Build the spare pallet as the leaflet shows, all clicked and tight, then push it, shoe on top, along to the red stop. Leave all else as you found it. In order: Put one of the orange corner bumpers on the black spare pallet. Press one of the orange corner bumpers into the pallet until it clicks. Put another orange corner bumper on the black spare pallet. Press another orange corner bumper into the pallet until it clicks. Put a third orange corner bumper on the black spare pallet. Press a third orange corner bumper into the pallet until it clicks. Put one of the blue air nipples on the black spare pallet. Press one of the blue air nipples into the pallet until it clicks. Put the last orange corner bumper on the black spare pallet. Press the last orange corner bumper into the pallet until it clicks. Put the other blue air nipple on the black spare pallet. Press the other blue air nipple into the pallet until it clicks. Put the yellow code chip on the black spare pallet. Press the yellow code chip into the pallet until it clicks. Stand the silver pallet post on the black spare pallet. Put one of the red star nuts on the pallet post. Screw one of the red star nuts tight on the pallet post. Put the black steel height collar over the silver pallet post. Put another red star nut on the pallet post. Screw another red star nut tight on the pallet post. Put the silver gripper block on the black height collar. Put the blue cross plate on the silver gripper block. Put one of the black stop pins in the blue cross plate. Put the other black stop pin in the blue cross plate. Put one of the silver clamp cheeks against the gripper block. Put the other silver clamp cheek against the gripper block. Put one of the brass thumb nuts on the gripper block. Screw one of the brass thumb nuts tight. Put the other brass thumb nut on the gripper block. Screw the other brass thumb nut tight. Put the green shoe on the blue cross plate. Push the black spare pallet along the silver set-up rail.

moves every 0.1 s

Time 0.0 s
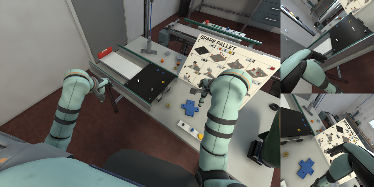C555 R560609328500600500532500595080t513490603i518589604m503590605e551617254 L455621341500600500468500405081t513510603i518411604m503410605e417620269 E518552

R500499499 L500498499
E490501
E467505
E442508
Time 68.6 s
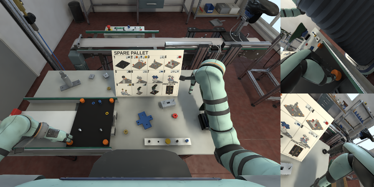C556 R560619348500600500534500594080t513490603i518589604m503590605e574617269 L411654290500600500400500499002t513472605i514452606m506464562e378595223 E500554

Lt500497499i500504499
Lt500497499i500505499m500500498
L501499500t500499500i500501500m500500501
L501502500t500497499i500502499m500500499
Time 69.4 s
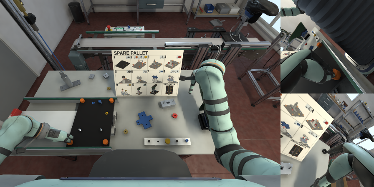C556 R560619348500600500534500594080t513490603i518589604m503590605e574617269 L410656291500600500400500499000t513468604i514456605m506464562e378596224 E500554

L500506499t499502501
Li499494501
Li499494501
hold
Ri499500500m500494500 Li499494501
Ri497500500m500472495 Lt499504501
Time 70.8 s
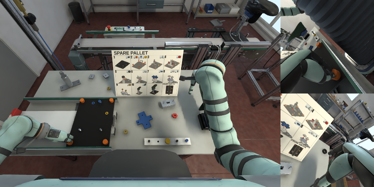C556 R560620348500600500534500594059t513490603i513587605m505537563e574617269 L410656290499600500400499499000t513468604i513452606m506464562e378596224 E500554

R500510471500497500500t500512501i500488501 L499494500e500499499
R500516456500494500500t500512501i500489500 L499488500e498496499
R500521446499492500500 L501485499t501499500e496494500
R501526443499491500500t500506499i500494499 L502490498t501497500
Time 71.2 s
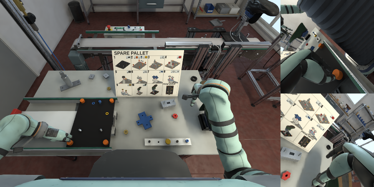C556 R560627329501600500526499596039t513503606i513573606m505536563e580621249 L411652290500600500400500499002t511472605i513452606m506464562e378594223 E500554

R501529443500489500500t500503498i500490499 Lt501497499
R500533446499489501500t500507499i500489500
R500538450499489501500t500510500i500489500e531474438
R500543456499490501500t500511500i500496500e527471448
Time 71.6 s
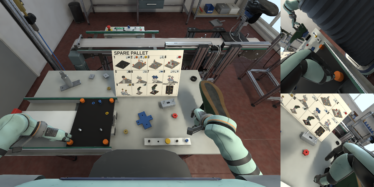C556 R560642306501600501511499599027t513510605i513562605m505536563e592614220 L411651290500600500400500499000t512469604i513452606m506464562e377594224 E500554

R500546463499491501500t500507500e518475460
R500542476500493501500t500508499i501490498m500500499e510485477
R501533488500496500500t499500500i500498500m499500500e504493491
R501518496t500502500i500499500e501498498
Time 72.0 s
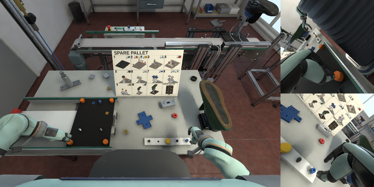C556 R560660295501600500500500600014t513519604i514555604m505536562e597607209 L411651290500600500400500499000t512469604i513452606m506464562e377594224 E500554

Rt501515497i501488497m500500499e500499500
Rt500502500i499502500m501500500
hold
Ri499508502m500500501
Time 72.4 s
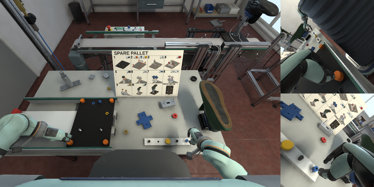C556 R559662294501600500500500600010t513523604i513555604m506536562e597607208 L411651290500600500400500499000t512469604i513452606m506464562e377594224 E500554

hold
R501500501
R501500502 L500499501
hold
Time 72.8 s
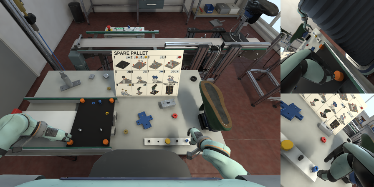C556 R560662295501600500500500600015t513520604i513558606m505536563e597607209 L411651291500600500400500499000t512469604i513452606m506464562e377594224 E500554

hold
hold
R500509500500500501500
R499518499
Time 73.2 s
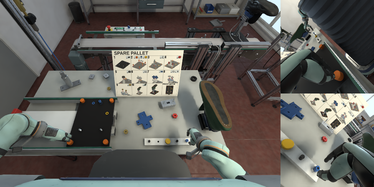C556 R560664295500600500500500600015t513520604i513558606m505536563e597608209 L411652291500600500400500499000t512469604i513452606m506464562e377594224 E500554

R500519499
R500516500
R500509500
hold
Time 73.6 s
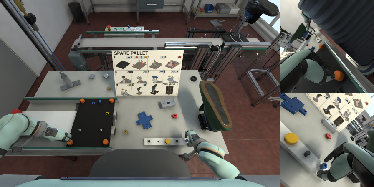C556 R559671295500600500500500600015t513520604i513558606m505536563e595609209 L411652291500600500400500499000t512469604i513452606m506464562e377594224 E500554

hold
Rt500503500i500496500
Rt500505500i500494500
Rt500505500i500494500
Rt500504500i500494500
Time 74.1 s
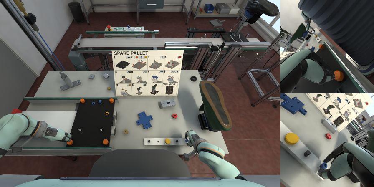C556 R559671295500600500500500600008t513524604i513554606m505536563e595609209 L411652291500600500400500499000t512469604i513452606m506464562e377594224 E500554

Rt500504500i501494500
Rt500504500i501494500
Rt500504500
Rt500503499i500495498
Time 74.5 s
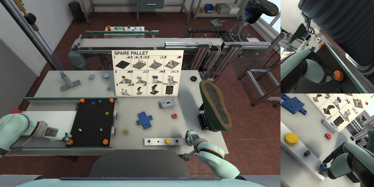C556 R559671295500600500500500600004t513526605i513550607m505536563e595609209 L411652291500600500400500499000t512469604i513452606m506464562e377594224 E500554

Rt500507497i501491496m500500498
Rt501510496i502488495m500500497
hold
Rt501511497m500500497
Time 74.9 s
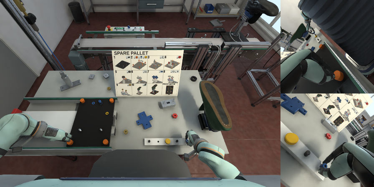C556 R559671295500600500500500600003t513527604i513548605m505537561e595609209 L411652291500600500400500499000t512469604i513452606m506464562e377594224 E500554

Rm500500497
hold
hold
R501489500m500500497 L501493500
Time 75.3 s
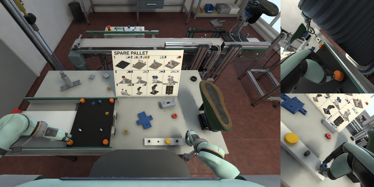C556 R559671295500600500500500600003t513527604i514548605m505537557e595609209 L411652291500600500400500499000t512469604i513452606m506464562e377594224 E500554

R500477501500499500500 L501488500
R496468504500498500500 L500491500
R492462509500496500500m500500498
R486461516500494500500
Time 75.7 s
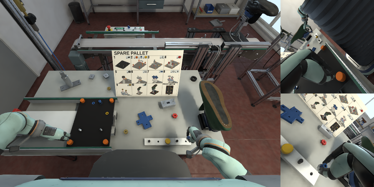C556 R557658297500600500497500600003t513527604i514548605m505537555e598608211 L410648291500600500400500499000t512469604i513452606m506464562e376592224 E500554

R479462522500492500500e502511533
R475465526499490501500t502511497m500501499e498515543 L501499501
R473469528499490501500e492516547
R471472529500490500500
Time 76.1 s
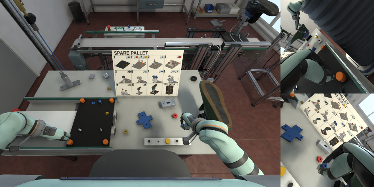C556 R547642307500600500483500599003t513527604i514548605m505538553e596614228 L411648291500600500400500499000t512469604i513452606m506464562e376592224 E500554

R470474530500490500500
R469477532500491500500
R469481532500492500500
R473490526500494501500
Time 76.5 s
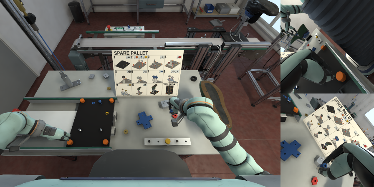C556 R533633321500600500469501595003t513527604i514548605m505538553e587618251 L411648290500600500400500499000t512469604i513452606m506464562e376592223 E500554

R481497518500497501500
R491499509
R498499502
hold
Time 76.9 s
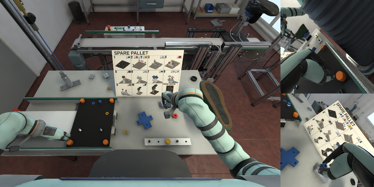C556 R527632326500600499467501594003t513527604i514548605m505538553e583618257 L411648290500600500400500499000t512469604i513452606m506464562e376592223 E500554

hold
hold
hold
hold
R502499499
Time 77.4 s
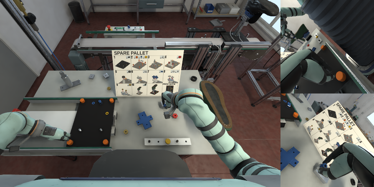C556 R527632326500600499467500594003t513527604i514548605m505538553e583618257 L411648290500600500400500499000t512469604i513452606m506464562e376592223 E500554

hold
hold
hold
B500503500
B500511500
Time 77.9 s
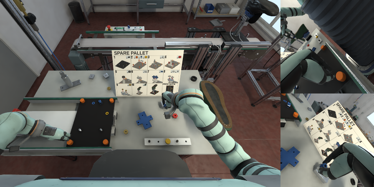C556 R527632326499600499467500594003t513527604i514548605m505538553e583618257 L410648290500600500400500499000t512469604i513452606m506464562e375592223 E500554

B500522500
B499533500
B498543501
B498552501
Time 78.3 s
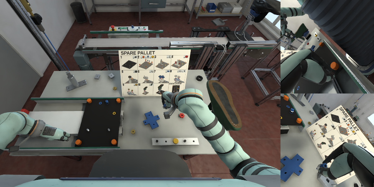C556 R526633326499600499467500594003t513527604i514548605m505538553e581618257 L409648290500600500400500499000t512469604i513452606m506464562e374592223 E500554

B498558501
B498561501
B499563500
B499563500
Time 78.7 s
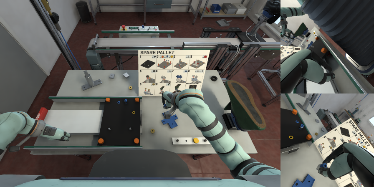C556 R528632326500600500467500594003t513527604i514548605m505538553e584618257 L411648291500600500400500499000t512469604i513452606m506464562e376592224 E500554

B498560501
B498555501
B498548501
B499540500
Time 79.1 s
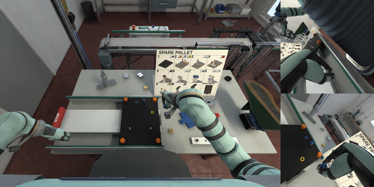C556 R528632326500600499467500594003t513527604i514548605m505538553e586618257 L412649290501600500400501499000t512469604i513452606m506464562e378592223 E500554

B499529500
B499518500
hold
hold
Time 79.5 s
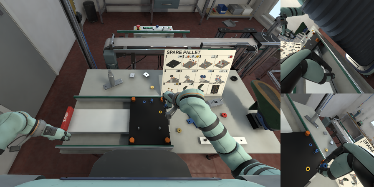C556 R529632326500600500467500594003t513527604i514548605m505538553e586618257 L412649290500600500400500499000t512469604i513452606m506464562e378592224 E500554

hold
hold
hold
hold
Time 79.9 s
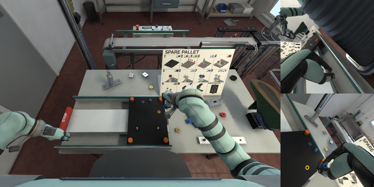C556 R527632326499600499467500594003t513527604i514548605m505538553e583618257 L410648290500600500400500499000t512469604i513452606m506464562e375592223 E500554

hold
hold
hold
R494501507500499500500
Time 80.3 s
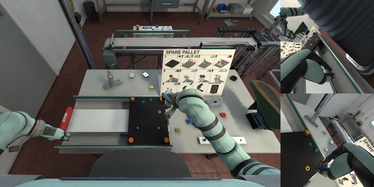C556 R528632326500600499467500594003t513527604i514548605m505538553e584618257 L411648290500600500400500499000t512469604i513452606m506464562e376592223 E500554

R483505515500498500500
R476508521500496500500
R471510526500495500500
R470512527501494500500
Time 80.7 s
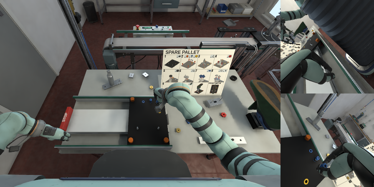C556 R517636335500600499462501592003t513527604i514548605m505538553e577618267 L411648290500600500400500499000t512469604i513452606m506464562e376592223 E500554

R471514526501493501500
R473518525501493501500i501490497
R476521522501494500500
R483521515501495501500
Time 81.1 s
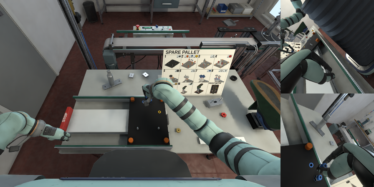C556 R505645347501600499453501588003t513527604i513549606m505538553e569614277 L411648290500600500400500499000t512469604i513452606m506464562e376592223 E500554

R490518509501497501500
R497511503
hold
hold
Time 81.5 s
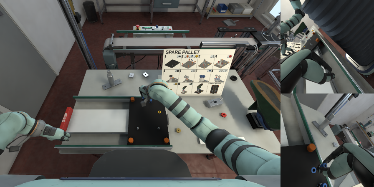C556 R502651349500600500450500587003t513527604i513549606m505538553e567614278 L411648290500600500400500499000t512469604i513452606m506464562e376592223 E500554

R501498499
hold
hold
R500498499
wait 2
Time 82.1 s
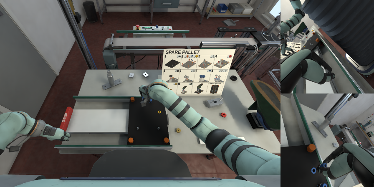C556 R502650349500600500450500587003t513527604i513549606m505538553e567614278 L411648290500600500400500499000t512469604i513452606m506464562e376592223 E500554

R500504499
R500508499
R501508499
R501506499
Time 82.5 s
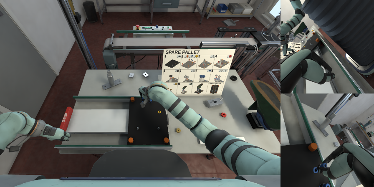C556 R502654349500600500450500587003t513527604i513549606m505538553e567614278 L411648290500600500400500499000t512469604i513452606m506464562e376592223 E500554

R501505499
R501505499
R501503499
hold
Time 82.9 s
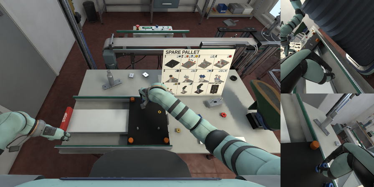C556 R502656349500600500450500587003t513527604i513549606m505538553e567614278 L411648290500600500400500499000t512469604i513452606m506464562e376592223 E500554

hold
R500501499
R500503499t501508498i501492497
Rt500503499i500497499
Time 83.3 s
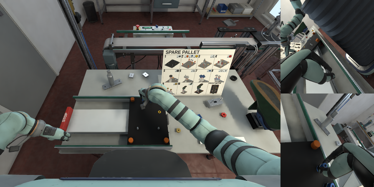C556 R502657349500600500450500587003t513527604i513549606m505538553e566614278 L411648290500600500400500499000t512469604i513452606m506464562e376592223 E500554

Rt500499500i500501500
Rt500499500i500501500
Rt501498500i500502500
Rt501498500i500503500
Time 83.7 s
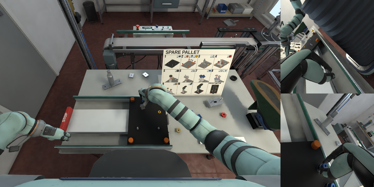C556 R502657349500600500450500587006t513526604i513550606m505538553e566614278 L411648290500600500400500499000t512469604i513452606m506464562e376592223 E500554

Rt500494500i499507500m500500501
Rt499493500i499508500m500501503
Rt499496500m500499506
Rt500499500m500499503
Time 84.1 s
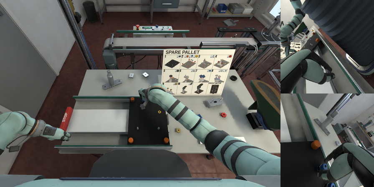C556 R502657349500600500450500587016t513519604i512558606m505538556e566614278 L411648290500600500400500499000t512469604i513452606m506464562e376592223 E500554

Rt500501500m500499505
Rm500500504
Rm500500504
hold
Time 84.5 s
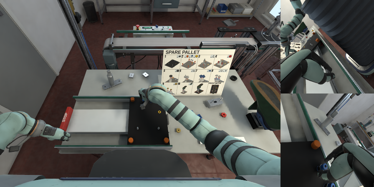C556 R502657349500600500450500587015t513520604i512559606m506537561e566614278 L411648290500600500400500499000t512469604i513452606m506464562e376592223 E500554

hold
R501493499
R502488499
R501488499
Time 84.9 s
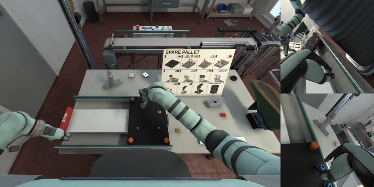C556 R502654349500600500450500587015t513520604i512559606m506537562e567614278 L411648290500600500400500499000t512469604i513452606m506464562e376592223 E500554

R501489499
hold
R501497500
hold
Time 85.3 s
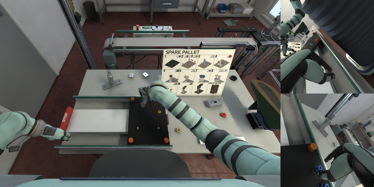C556 R502652349500600500450500587015t513520604i512559606m506537562e567614278 L411648290500600500400500499000t512469604i513452606m506464562e376592223 E500554

Rt500505500i501493499
hold
Ri501493500
Rt500504500i500496500
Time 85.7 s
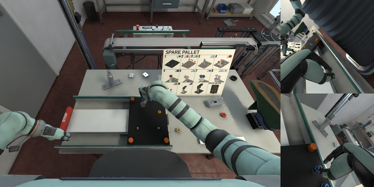C556 R502652349500600500450500587007t513525604i513553605m506537562e567614278 L411648290500600500400500499000t512469604i513452606m506464562e376592223 E500554

Rt500504500i500496500
Rt500504500i500496500
Rt499504500
Rt500502499i501497499
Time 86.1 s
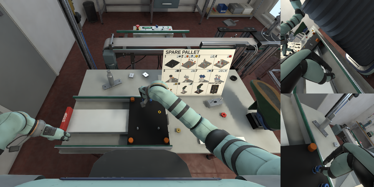C556 R502652349500600500450500587001t513529604i513549606m506537562e567614278 L411648290500600500400500499000t512469604i513452606m506464562e376592223 E500554

Rt500504499i501495499m500500498
Rt500501500i500499500m500500501
R501501499t500503499i500497499m500500499
R501506499m500500498
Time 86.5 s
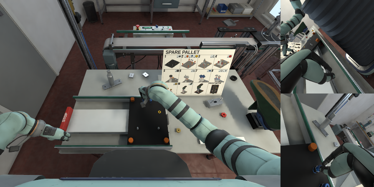C556 R502653349500600500450500587000t513532604i514545604m506537561e567614278 L411648290500600500400500499000t512469604i513452606m506464562e376592223 E500554

R501510499t500500501i500502501m500500501
R501510499
R502510498t500499500i500501500m500500502
R502510499t500500499i500500499m500500498
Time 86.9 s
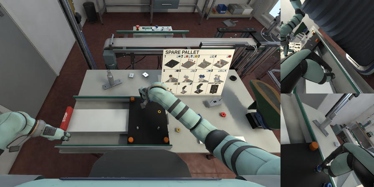C556 R502655350500600501450499587000t513533603i514545605m506537562e566614279 L411648291500600500400500499000t512469604i513452606m506464562e376592225 E500554

Rt500498500
R501509500t500499500i500499500m500500497
Rm500500497
hold
R501510499t500501500
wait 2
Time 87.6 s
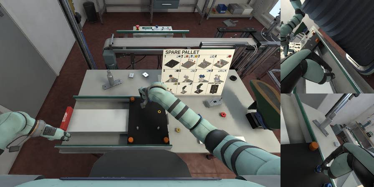C556 R502655350500600501450499587000t513532603i514544604m506537558e566614279 L411648291500600500400500499000t512469604i513452606m506464562e376592224 E500554

R501502499
R501494499
R501488499
R501484499
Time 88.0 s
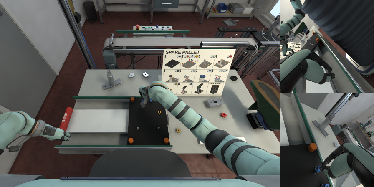C556 R502652349500600500450500587000t513533603i514545604m506537558e567614277 L411648290500600500400500499000t512469604i513452606m506464562e376592223 E500554

R502489499
hold
R501498499
hold
